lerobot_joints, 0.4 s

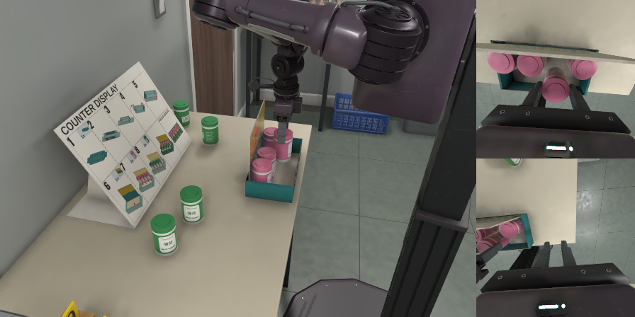R joints 120 50 -130 123 -67 7 -37, 399 -222 189, 0 0 -100, 25 -97 0, 22. L joints 99 3 -115 110 -63 1 30, 327 -32 120, 0 0 -100, 25 -97 0, 53. Torso joints 841. Base. Camera -20 898 712, 39 -73 -57, -89 -46 0
{"right_j1.pos": 120.2, "right_j2.pos": 50.2, "right_j3.pos": -130.0, "right_j4.pos": 122.8, "right_j5.pos": -66.7, "right_j6.pos": 7.4, "right_j7.pos": -37.1, "right_grip.pos": 20, "left_j1.pos": 99.4, "left_j2.pos": 2.8, "left_j3.pos": -115.4, "left_j4.pos": 109.8, "left_j5.pos": -63.3, "left_j6.pos": 0.7, "left_j7.pos": 29.7, "left_grip.pos": 48, "t1.pos": 840.9, "forward.pos": 0.0, "left.pos": 0.0, "turn_left.pos": 0.0}

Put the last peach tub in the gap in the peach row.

{"right_j1.pos": 120.2, "right_j2.pos": 50.2, "right_j3.pos": -130.0, "right_j4.pos": 122.9, "right_j5.pos": -66.6, "right_j6.pos": 7.3, "right_j7.pos": -37.1, "right_grip.pos": 20, "left_j1.pos": 95.9, "left_j2.pos": 0.9, "left_j3.pos": -119.5, "left_j4.pos": 106.6, "left_j5.pos": -60.0, "left_j6.pos": -2.3, "left_j7.pos": 28.1, "left_grip.pos": 59, "t1.pos": 841.5, "forward.pos": 0.0, "left.pos": 0.0, "turn_left.pos": 0.0}
